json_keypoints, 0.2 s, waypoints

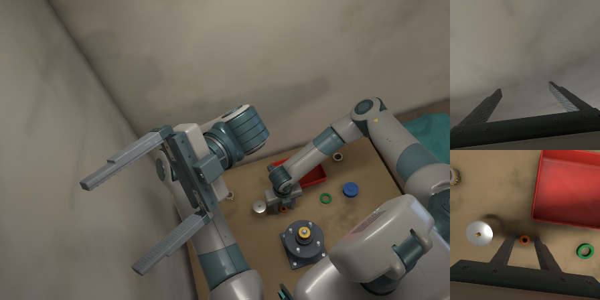R 487 -54 12, 0 0 -100, -21 -98 0, 53. L 238 323 946, -36 88 30, -60 3 -80, 128. Camera -9 212 1379, 53 -12 -84, -45 -88 -16
{"right": {"points": [487.0, -54.2, 132.3, 495.0, -18.7, 12.3, 479.4, -89.8, 12.3]}, "left": {"points": [281.5, 217.3, 909.6, 193.6, 325.2, 886.8, 282.2, 320.9, 1005.3]}}

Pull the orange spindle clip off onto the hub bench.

{"right": {"points": [486.8, -53.8, 133.2, 495.0, -18.0, 13.3, 479.4, -89.2, 13.2]}, "left": {"points": [281.9, 217.3, 909.8, 193.9, 325.1, 886.9, 282.5, 320.9, 1005.4]}}
